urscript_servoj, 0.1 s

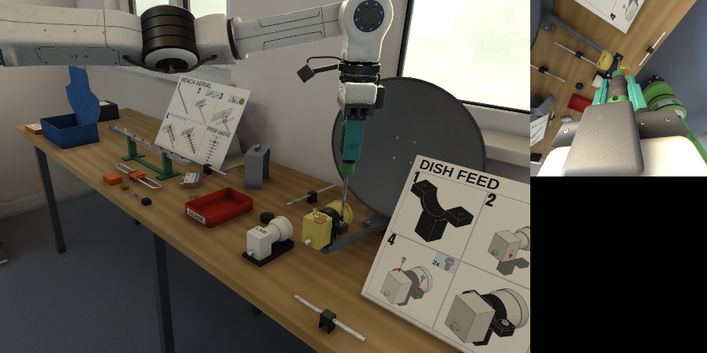R joints 28 84 57 33 -58 -102 -1, 797 -492 296, 0 0 -100, -82 -57 0, 33. Torso joints 390. Base. Camera 169 -772 526, 74 55 -39, 61 -79 2
servoj([0.4935, 1.4615, 0.9869, 0.5742, -1.0149, -1.7786, -0.0103])
rq_move(167)
set_torso([0.390])
set_base([0.000, 0.000, 0.0000])

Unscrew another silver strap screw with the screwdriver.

servoj([0.4931, 1.4547, 0.9815, 0.5815, -1.0072, -1.7779, -0.5367])
rq_move(255)
set_base([0.000, 0.000, -0.0002])
